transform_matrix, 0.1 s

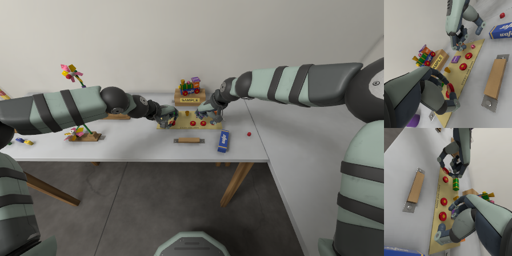R 559 -63 57, 3 -15 -99, 59 80 -10, 23, tips 13 15 91, 14 64 92, 5 36 62, -8 34 56. L 558 80 48, 5 -17 -98, -87 47 -13, 13, tips 14 -21 91, 15 -56 92, 6 -38 53, -8 -35 47. Base. Head 0 47. Camera 134 0 472, 68 0 -73, 0 -100 0
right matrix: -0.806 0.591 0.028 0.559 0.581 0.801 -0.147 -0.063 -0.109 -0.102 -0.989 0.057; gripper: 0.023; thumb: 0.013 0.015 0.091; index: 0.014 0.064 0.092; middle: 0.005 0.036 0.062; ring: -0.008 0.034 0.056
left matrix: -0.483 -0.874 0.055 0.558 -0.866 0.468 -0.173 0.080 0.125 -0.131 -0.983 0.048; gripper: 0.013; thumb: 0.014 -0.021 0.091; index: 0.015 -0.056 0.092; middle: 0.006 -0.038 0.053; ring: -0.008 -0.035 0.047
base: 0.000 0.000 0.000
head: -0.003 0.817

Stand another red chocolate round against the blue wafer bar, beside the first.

right matrix: -0.749 0.647 0.144 0.572 0.609 0.758 -0.235 -0.048 -0.261 -0.088 -0.961 0.054; thumb: 0.013 0.014 0.091; middle: 0.005 0.036 0.061; ring: -0.009 0.034 0.056
left matrix: -0.449 -0.894 0.001 0.551 -0.848 0.425 -0.316 0.087 0.282 -0.143 -0.949 0.049; gripper: 0.000; thumb: 0.015 -0.025 0.090; index: 0.015 -0.052 0.090
